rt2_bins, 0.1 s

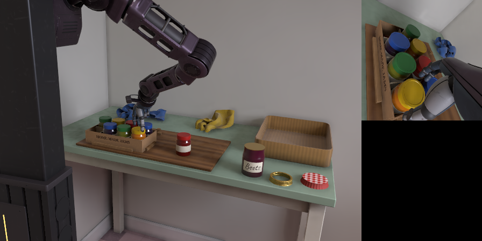R 381 -142 904, 1 1 -100, 79 62 1, 66, tips 13 0 105, 21 78 105, 5 79 105, -9 34 50, -19 34 45. Base. Camera -751 -594 1315, 92 24 -30, 26 -97 3

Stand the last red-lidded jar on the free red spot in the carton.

0 129 112 132 128 128 128 51 128 128 128 128 128 128 128 128 128 128 129 130 128 128 128 128 128 128
